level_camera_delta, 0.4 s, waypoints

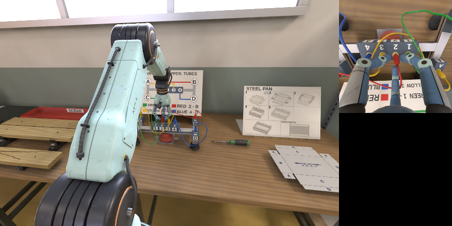R -52 435 766, -4 100 2, -78 -5 62, 24, tips 0 -21 146, 17 10 146, -17 9 146. Base. Camera 578, -1 47 88, 100 3 0

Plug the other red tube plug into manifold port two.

R500499500500500500487t500507501i494497501m507497501
